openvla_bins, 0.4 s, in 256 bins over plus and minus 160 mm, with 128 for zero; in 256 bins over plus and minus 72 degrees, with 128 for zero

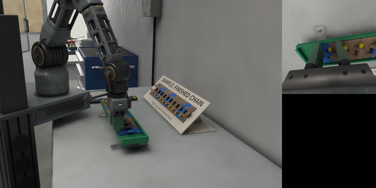R -86 105 943, -3 96 29, -29 -29 91, 32. Base. Camera 459, 2 -96 -29

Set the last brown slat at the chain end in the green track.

143 81 172 128 136 130 169 128 128 128
